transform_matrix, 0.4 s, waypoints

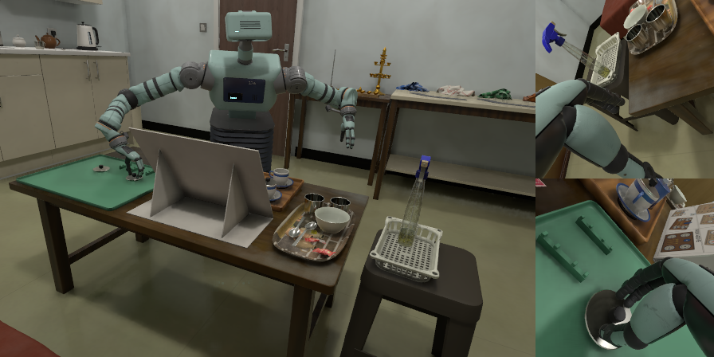R 501 -423 26, 0 0 -100, 49 87 0, 32, tips 13 17 105, 18 62 105, 3 62 106. L 450 419 165, 0 0 -100, -100 0 0, 81, tips 13 11 103, 18 -89 104, 3 -89 105. Base. Camera 1735 -55 497, -93 11 -36, 10 99 6
right matrix: -0.872 0.489 0.000 0.501 0.489 0.872 0.003 -0.423 0.001 0.003 -1.000 0.026; gripper: 0.032; thumb: 0.013 0.017 0.105; index: 0.018 0.062 0.105; middle: 0.003 0.062 0.106
left matrix: -0.003 -1.000 -0.003 0.450 -1.000 0.003 0.002 0.419 -0.002 0.003 -1.000 0.165; gripper: 0.081; thumb: 0.013 0.011 0.103; index: 0.018 -0.089 0.104; middle: 0.003 -0.089 0.105
base: 0.000 0.000 0.000

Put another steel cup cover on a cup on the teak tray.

right matrix: -0.872 0.489 0.001 0.501 0.489 0.872 0.001 -0.423 0.000 0.002 -1.000 0.026; gripper: 0.020; thumb: 0.013 0.023 0.105; index: 0.018 0.057 0.105; middle: 0.003 0.056 0.105
left matrix: -0.003 -1.000 -0.003 0.450 -1.000 0.003 0.003 0.419 -0.003 0.003 -1.000 0.165; thumb: 0.013 0.010 0.103; middle: 0.003 -0.090 0.105
